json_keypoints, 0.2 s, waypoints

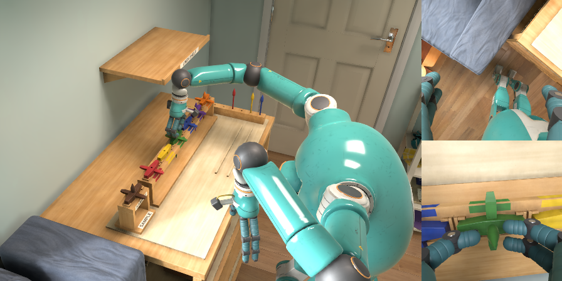R 572 -296 149, 7 5 -100, 24 97 7, 25, tips 0 -22 129, 12 20 130, -12 21 131. L 301 300 292, 0 0 -100, 34 -94 0, 126, tips 0 75 145, 12 -74 147, -12 -74 147. Base. Camera 334 991 1063, 6 -81 -59, -99 -11 4
{"right": {"points": [563.3, -302.0, 268.3, 566.7, -317.6, 147.2, 577.7, -273.9, 150.3], "thumb": [0.0, -21.8, 129.5], "index": [11.5, 20.5, 130.4], "middle": [-11.5, 20.6, 131.0]}, "left": {"points": [300.8, 300.1, 412.3, 325.4, 231.0, 292.5, 275.9, 368.4, 292.1], "thumb": [0.0, 75.1, 145.4], "index": [11.5, -74.1, 146.5], "middle": [-11.5, -74.1, 146.5]}, "base": [0.0, 0.0, 0.000]}

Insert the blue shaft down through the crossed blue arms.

{"right": {"points": [563.3, -302.0, 271.8, 566.7, -317.5, 150.7, 577.7, -274.0, 153.8], "thumb": [0.0, -21.7, 129.6], "index": [11.5, 21.1, 130.3], "middle": [-11.5, 21.1, 131.0]}, "base": [0.5, 0.4, 0.000]}
